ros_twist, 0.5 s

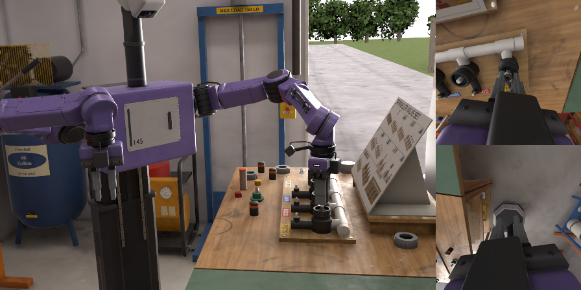R 390 -310 187, 0 0 -100, -50 -86 0, 23. L 623 206 97, 0 0 -100, 35 -94 0, 18. Base. Camera 1395 -799 553, -75 62 -23, 65 76 -4

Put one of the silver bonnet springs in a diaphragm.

right_twist: {linear: {x: 0.000, y: 0.000, z: 0.000}, angular: {x: 0.00, y: 0.00, z: 0.00}}
right_gripper: {position: 0.023}
left_twist: {linear: {x: -0.001, y: 0.001, z: -0.023}, angular: {x: 0.00, y: 0.00, z: 0.00}}
left_gripper: {position: 0.001}
cmd_vel: {linear: {x: 0.000, y: 0.000}, angular: {z: 0.000}}
